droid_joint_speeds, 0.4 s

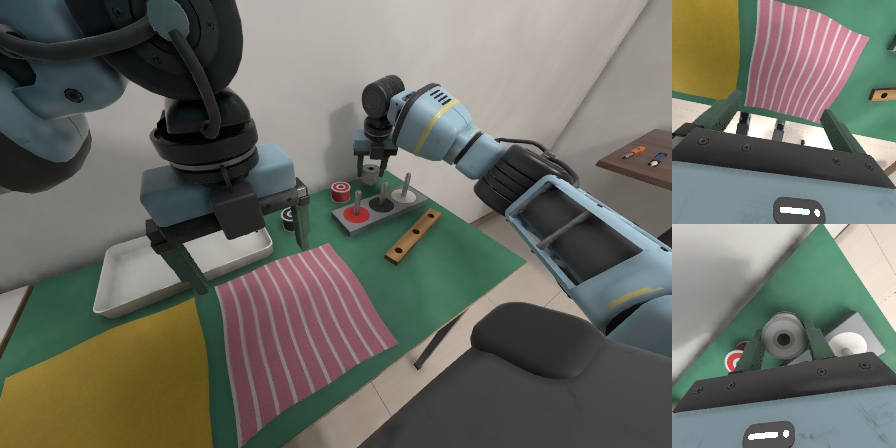R joints 118 44 -62 62 66 -97 45, 684 -433 822, 18 -10 -98, -52 -85 -1, 52. L joints 149 6 -84 93 -68 96 -90, 430 -50 938, 0 0 -100, 0 -100 0, 110. Torso joints 240. Base. Camera 236 -44 1145, 63 -39 -67, -52 -85 0

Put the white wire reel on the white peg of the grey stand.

[0.20, 0.37, 0.05, 0.47, 0.22, -0.35, 0.09, 0.62, 0.00, 0.00, 0.00, 0.00, 0.00, 0.00, 0.00, 0.00, 0.000, 0.000, 0.000, 0.000]
